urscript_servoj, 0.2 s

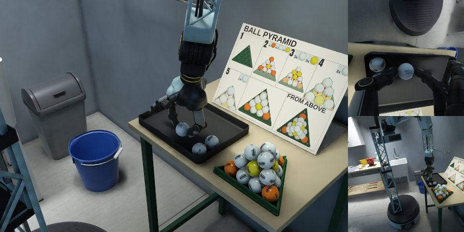R joints 67 83 19 107 -93 12 -48, 397 -307 72, 3 19 -98, 17 97 19, 38, tips 0 -32 176, 30 108 169, 0 29 178, -30 109 169. Torso joints 918. Camera -353 -852 736, 66 51 -56, 59 -80 -3
servoj([1.1643, 1.4427, 0.3263, 1.8755, -1.6267, 0.2104, -0.8440])
rq_move(192)
set_thumb([0.000, -0.032, 0.176])
set_index([0.030, 0.108, 0.169])
set_middle([0.000, 0.029, 0.178])
set_ring([-0.030, 0.109, 0.169])
set_torso([0.918])

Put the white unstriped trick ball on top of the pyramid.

servoj([1.2653, 1.3843, 0.4000, 1.8913, -1.4239, 0.2943, -1.1078])
rq_move(217)
set_thumb([0.000, -0.026, 0.174])
set_index([0.030, 0.100, 0.174])
set_middle([0.000, 0.020, 0.176])
set_ring([-0.030, 0.101, 0.174])
set_torso([0.916])
